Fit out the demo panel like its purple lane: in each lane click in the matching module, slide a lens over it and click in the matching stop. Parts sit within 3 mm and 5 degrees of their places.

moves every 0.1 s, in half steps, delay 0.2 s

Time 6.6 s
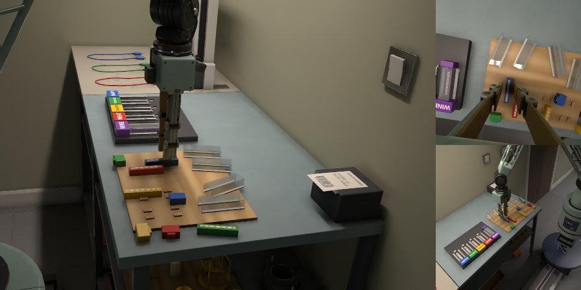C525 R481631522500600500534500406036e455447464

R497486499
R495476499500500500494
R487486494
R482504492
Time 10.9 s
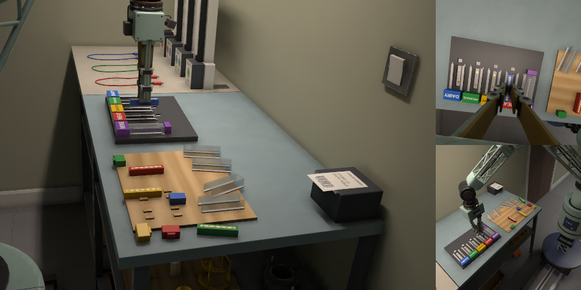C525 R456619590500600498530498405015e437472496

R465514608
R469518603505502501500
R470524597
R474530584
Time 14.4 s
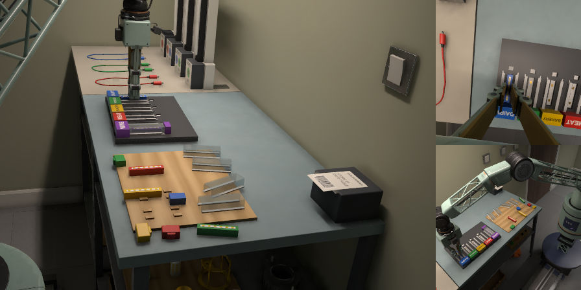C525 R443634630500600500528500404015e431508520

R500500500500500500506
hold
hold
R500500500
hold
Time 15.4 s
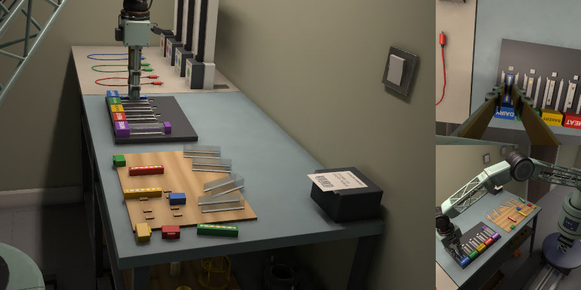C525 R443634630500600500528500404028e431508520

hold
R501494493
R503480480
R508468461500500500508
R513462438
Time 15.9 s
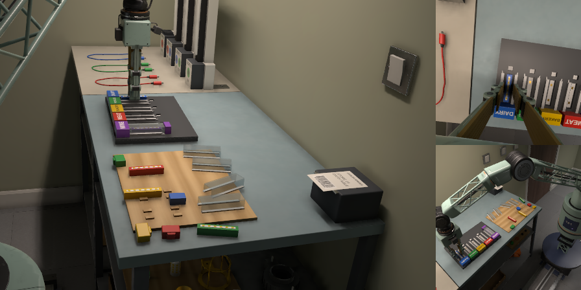C525 R444632629500600500528500404028e431505519

R516462419
R517462408
R518466402
R519466400
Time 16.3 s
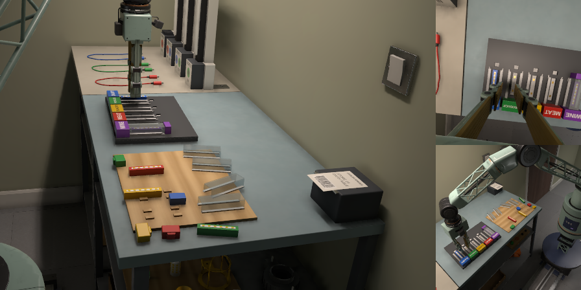C525 R446625613500600502528502404036e433486508

R518470407496498500500
R515476420
R512484440
R509488458
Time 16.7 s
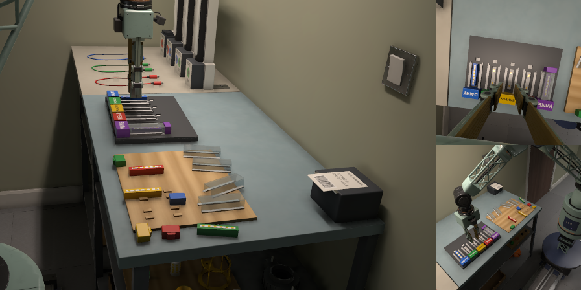C525 R450619593500600503529503404036e434469494

R507494475
R503498489
hold
hold
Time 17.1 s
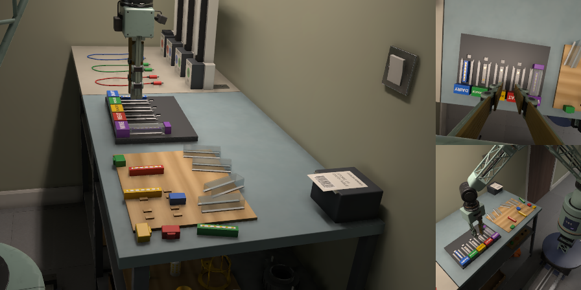C525 R451617587500600501529501404036e435465491

hold
B496500500
B486500500
B472500500
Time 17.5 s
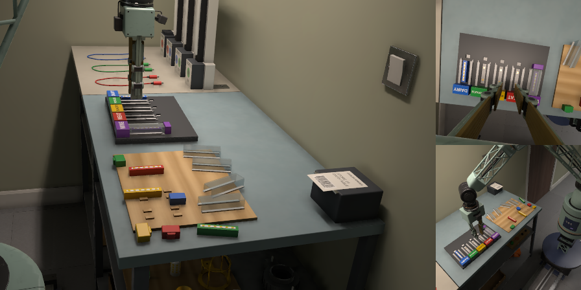C525 R451617587500600500529500404036e435466491

B458501500
B449501500
B445500500
B446500500
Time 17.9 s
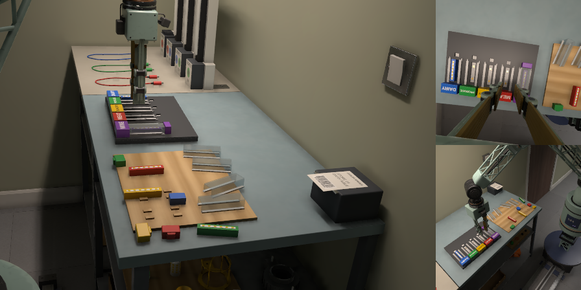C525 R456617572500600500529500404036e440466476

B452501501
B463501501
B478500500
hold
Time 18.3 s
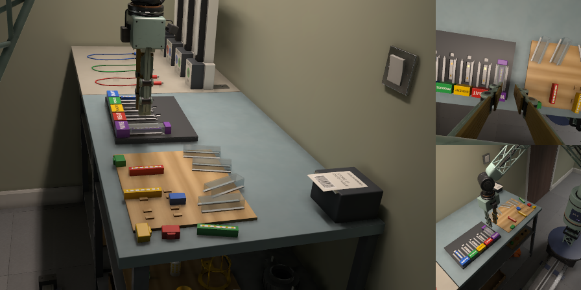C525 R462617552500600501529501404036e446466456

hold
hold
hold
hold
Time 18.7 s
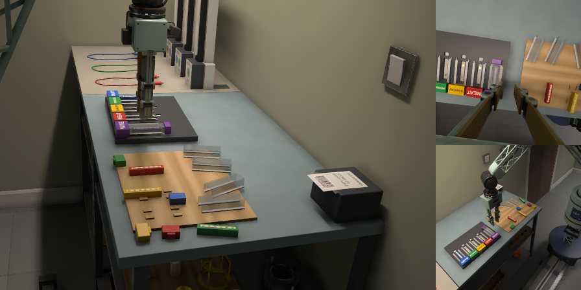C525 R463617551500600500529500404036e447466455

hold
R504504482
R508508461
R513512438
R515518420
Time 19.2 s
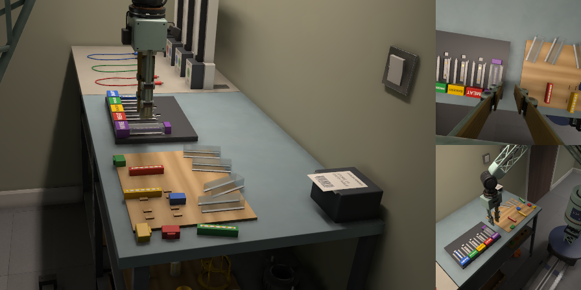C525 R463618549500600500529500404036e447464453

R517522408
R518524402
R518526402498498501500
R517528408
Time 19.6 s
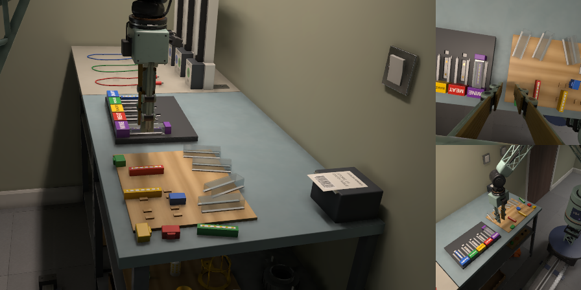C525 R466622532500600501529501404036e449456444

R516528422
R513530438
R507526459
R503522477
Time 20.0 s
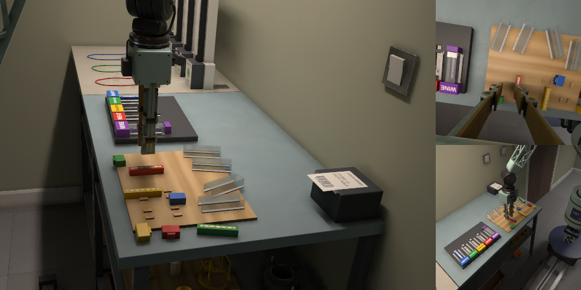C525 R469628513499600502530502405036e452452439

R502512492
R501504497
hold
hold
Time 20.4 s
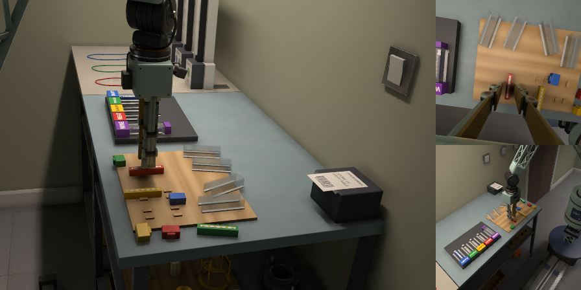C525 R470632509499600501530501405036e453453439

hold
hold
hold
R499500503
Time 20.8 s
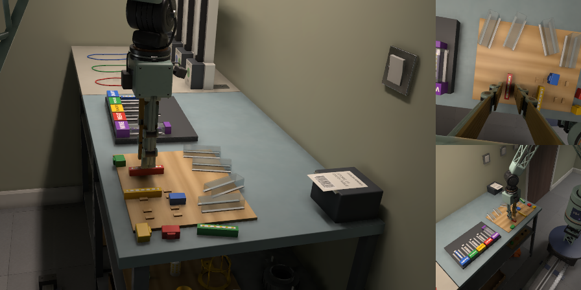C525 R470632509499600501530501405036e453453440

hold
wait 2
R501510497
R501520497499500498500
R502522499
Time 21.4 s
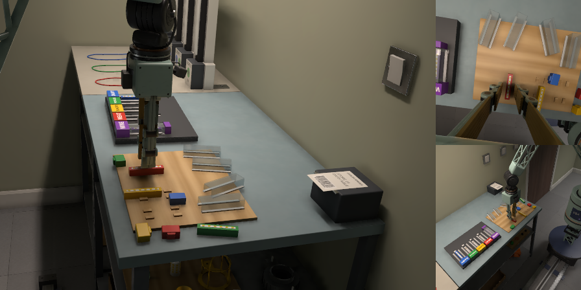C525 R470632509499600501530501405036e453453440

R500516500
R500508500
R497504499
hold
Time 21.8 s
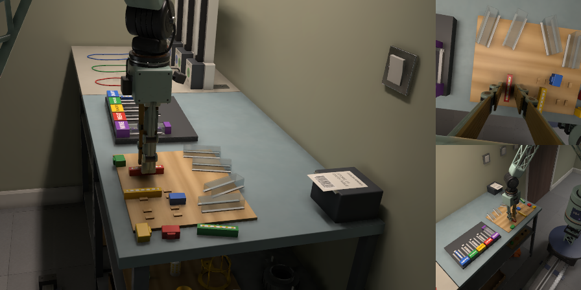C525 R470636509500600500530500405036e453455442

R500500500500500500464
hold
hold
hold
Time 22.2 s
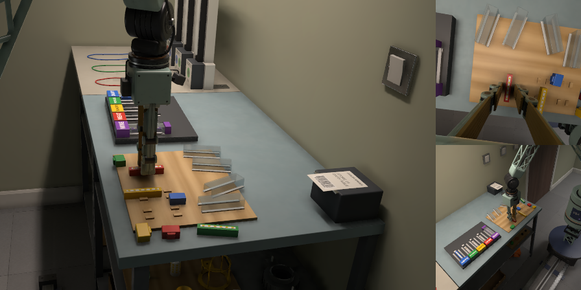C525 R470636509500600500530500405032e453455442

hold
hold
hold
hold
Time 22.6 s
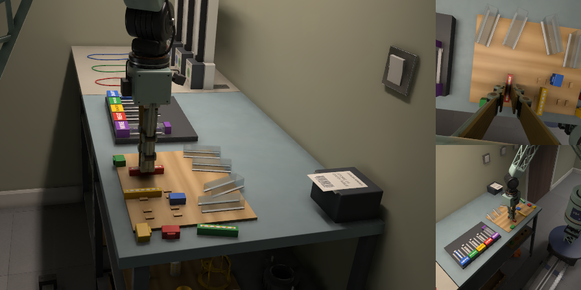C525 R470636509500600500530500405015e453455442

R499482507
R496464518
R491450542
R488452569
R484456590
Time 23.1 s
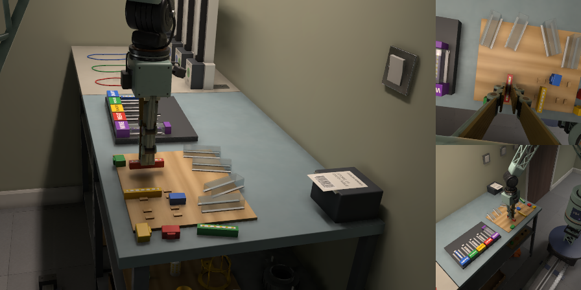C525 R469629513500600500530500405015e452453441

R482466598
R481476605503502501500
R481482608
R481488608
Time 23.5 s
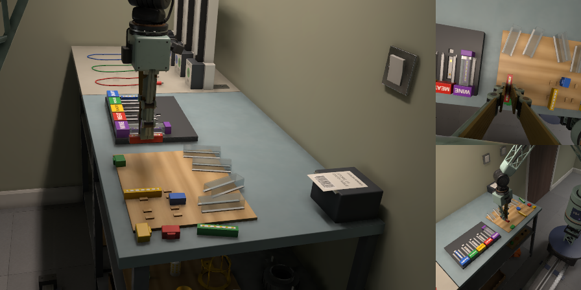C525 R466621533500600498529498404015e449459447

R481494608
R479500609
R481508608504502500500
R482516607
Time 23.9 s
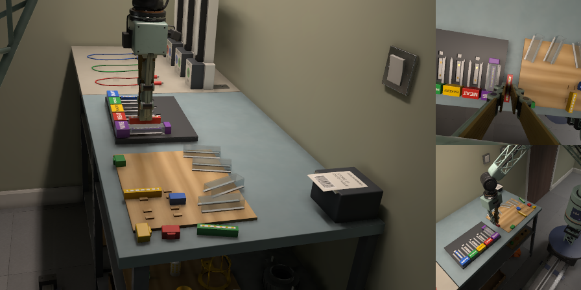C525 R462619555500600498529498404015e446470459

R482524602
R484534585
R488540564506500499500
R495540540
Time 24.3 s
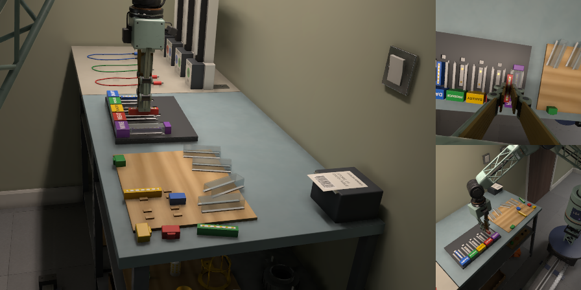C525 R458623576500600497528497404015e445487472

R497534520
R499520507
hold
hold
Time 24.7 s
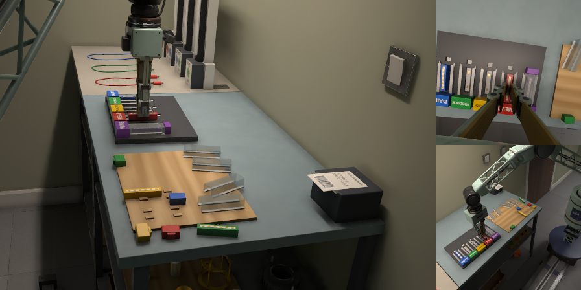C525 R458630581500600500528500404015e444493476

R502508499
R502516499
R500516500
R500510500
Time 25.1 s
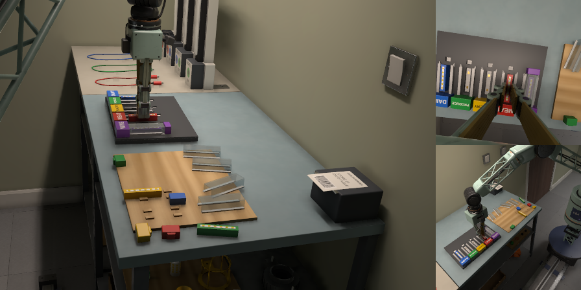C525 R458632581500600500528500404015e444494476

R500508500
R500510500
hold
hold
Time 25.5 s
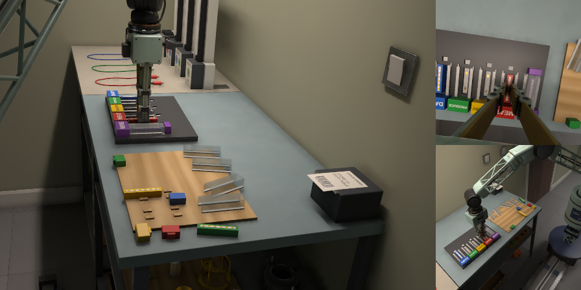C525 R458634581500600500528500404015e444495477

R500512500
R500518500
R500526500
R502530499
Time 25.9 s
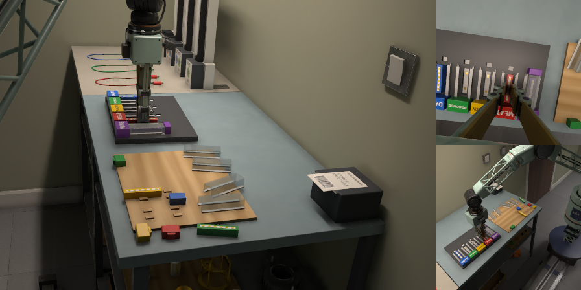C525 R458634581500600501528500404015e444495477

R502530499
R502528499
R502514499
R502500499
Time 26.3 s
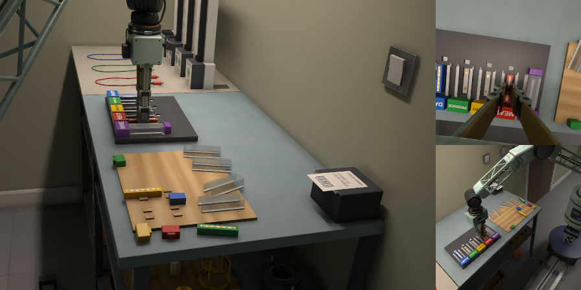C525 R458634581500600501528501404015e445495477

R502496499
hold
R502498499
R502500499
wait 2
R502500499500500500510
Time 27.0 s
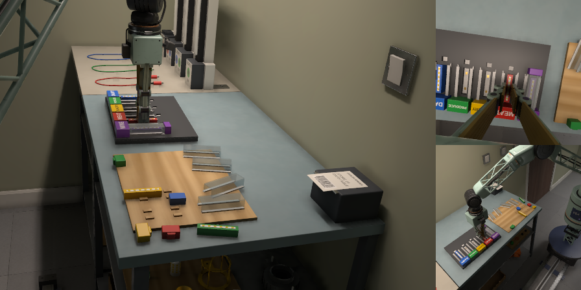C525 R458634581500600501528501404015e444495477

R502500499500500500506
hold
hold
hold
hold
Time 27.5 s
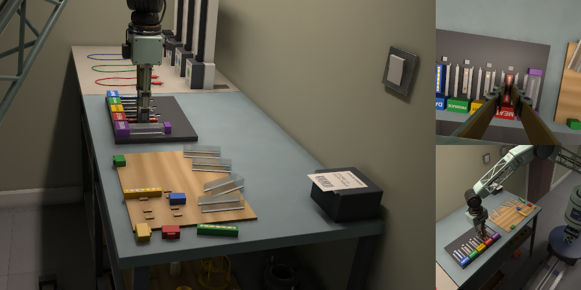C525 R458634581500600501528501404021e445495477

R500500500499500498507
hold
R498500501500500500500
hold
R497490495
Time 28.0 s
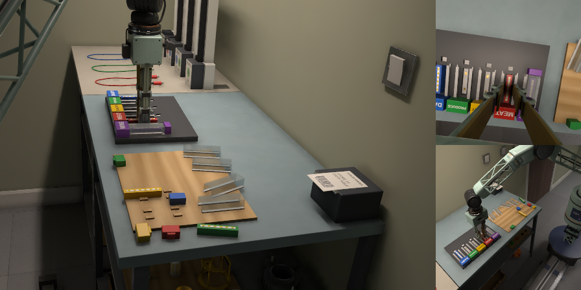C525 R458634581501600500528500404028e444495477

R492474486
R481458467500498500508
R467454443500494500500
R456456424500490500500
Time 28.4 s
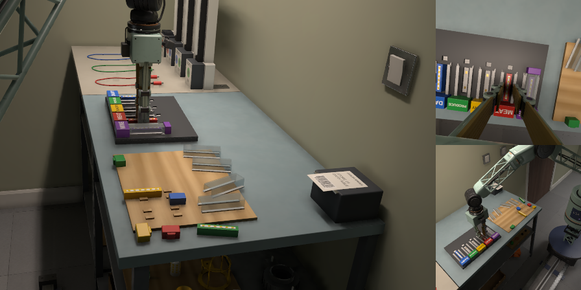C525 R457630579500600501528501404028e443489474

R450460411497488499500
R447468406496488500500
R447474406496488500500
R451478410496488500500
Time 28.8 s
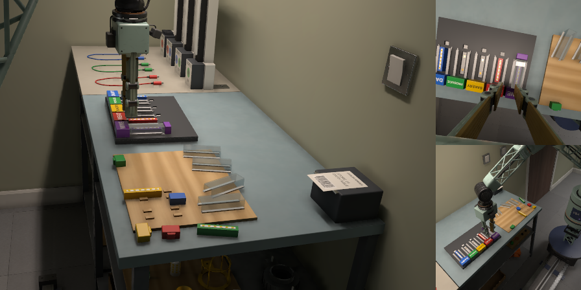C525 R447622563501600502535501406036e437471461

R458484423496490500500
R468490440494494501500
R476494458495496503500
R486498476
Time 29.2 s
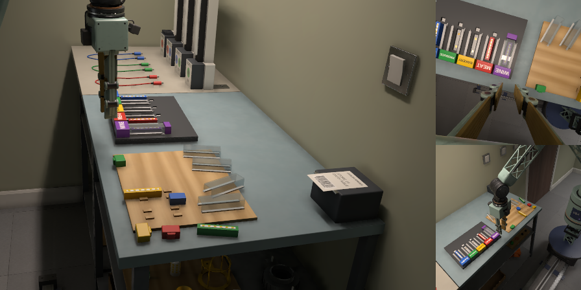C525 R437618546501600502542502409036e432459450

R495498491
hold
R500502500
hold
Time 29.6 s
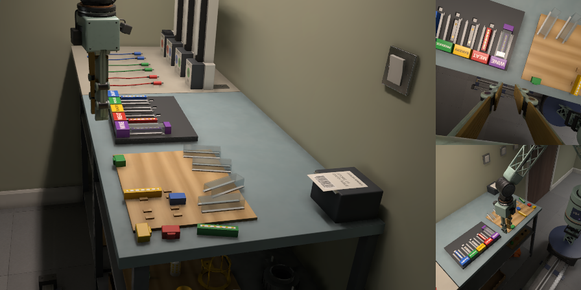C525 R435617541500600501543501410036e431458449

B501500496
B501500484
B500500466
B500500450
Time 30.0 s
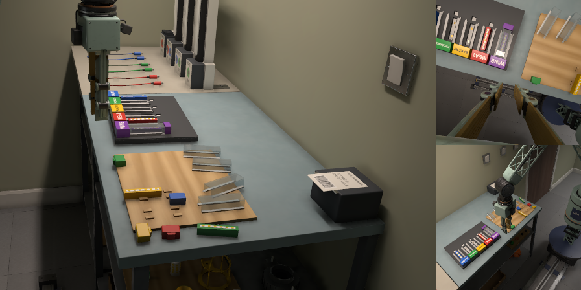C525 R436617541500600500543500410036e433458449

B500500439
B500500433
R500500500500500500500 B500500433
B500500438
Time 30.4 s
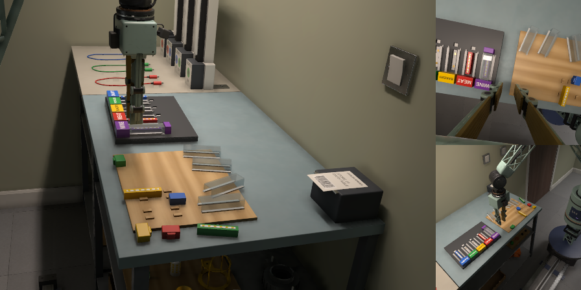C525 R468617538500600500529500404036e453459447

B500500449
B500500464
B500500482
hold
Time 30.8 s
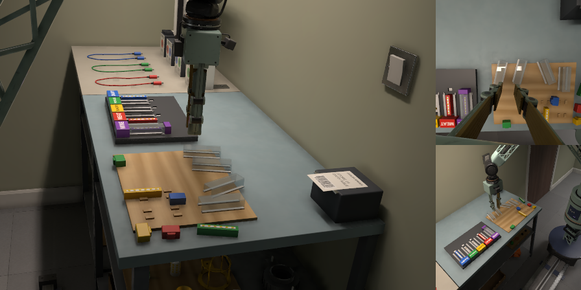C525 R502617528499600500512500401036e471459442

hold
hold
hold
hold
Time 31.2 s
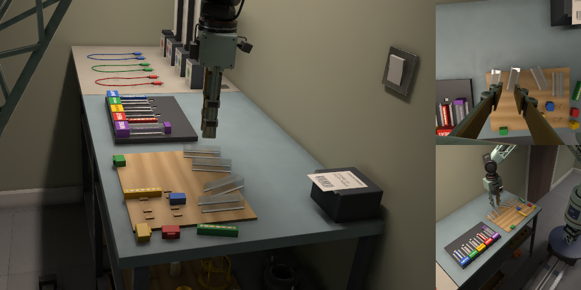C525 R506617527500600500510500401036e471459442

R488502484
R476506465500498500500
R459510445500494500500
R450514432500492500500
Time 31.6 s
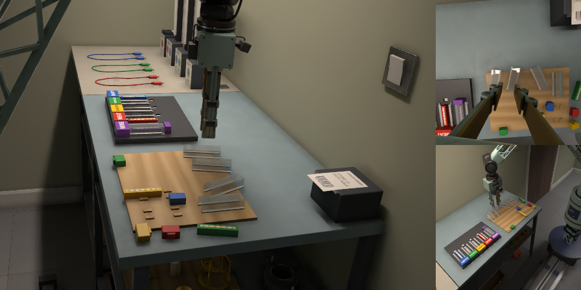C525 R504617525500600500510500401036e470457440

R441516421498490501500
R438518416498490501500
R437522414498490501500
R437520414497490502500
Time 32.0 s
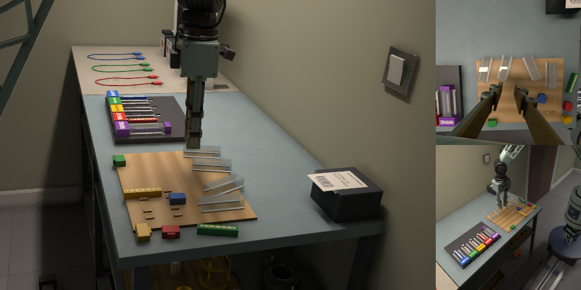C525 R493621510501600501517501401036e464449433

R440522415497490502500
R443526420497492502500
R451526429497492502500
R459524445
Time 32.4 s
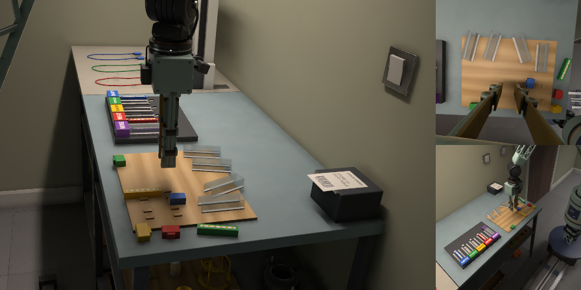C525 R480625492501600502523501403036e458443427

R472522463495496503500
R484520479
R493514492
hold
